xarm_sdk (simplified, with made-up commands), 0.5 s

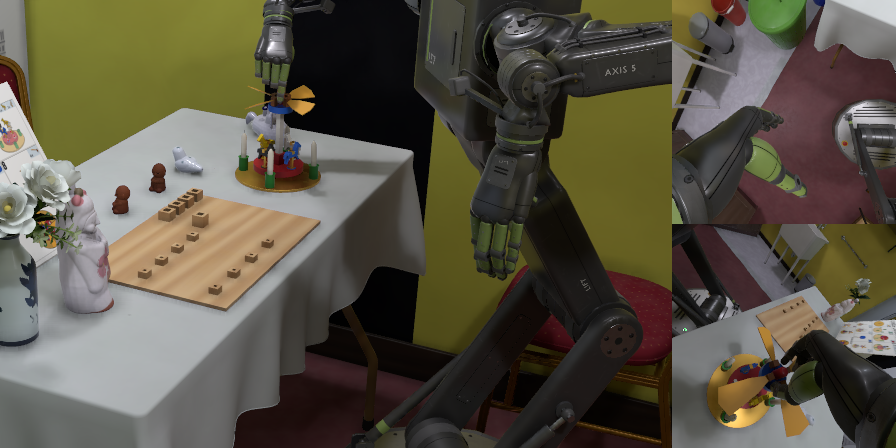R 256 -511 927, 0 1 -100, 25 97 1, 19, tips 15 24 125, 15 71 126, 6 44 74, -10 40 66, -21 39 60. L 140 429 1030, -46 -32 -83, -68 -47 56, 96, tips 15 12 123, 21 -106 124, 4 -106 125, -13 -107 122, -28 -104 102. Base. Camera 721 1685 1635, -24 -88 -41, -97 24 6
right.set_servo_cartesian([256.3, -511.2, 927.4, 179.7, -0.2, 165.2])
right.set_gripper_position(164)
right.move_thumb(14.9, 23.6, 124.6)
right.move_index(14.9, 70.5, 125.7)
right.move_middle(6.5, 43.6, 73.8)
right.move_ring(-9.7, 40.4, 65.7)
right.move_little(-21.1, 38.7, 59.8)
left.set_servo_cartesian([139.9, 429.3, 1029.9, 145.7, 0.2, -55.3])
left.set_gripper_position(850)
left.move_thumb(15.1, 12.0, 123.1)
left.move_index(21.1, -105.7, 124.2)
left.move_middle(4.0, -106.2, 125.3)
left.move_ring(-12.5, -106.9, 121.5)
left.move_little(-28.1, -104.4, 102.2)
base.move(0.0, 0.0, 0.0)

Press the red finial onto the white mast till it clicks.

right.set_servo_cartesian([257.9, -512.1, 931.5, 179.8, 0.2, 165.9])
right.set_gripper_position(79)
right.move_thumb(14.9, 30.3, 124.7)
right.move_index(14.9, 62.7, 125.7)
right.move_middle(6.4, 43.7, 73.8)
right.move_ring(-9.7, 40.9, 65.5)
right.move_little(-20.9, 38.7, 59.8)
left.set_servo_cartesian([139.9, 429.1, 1029.8, 145.7, 0.2, -55.3])
base.move(0.0, 0.1, 0.0)
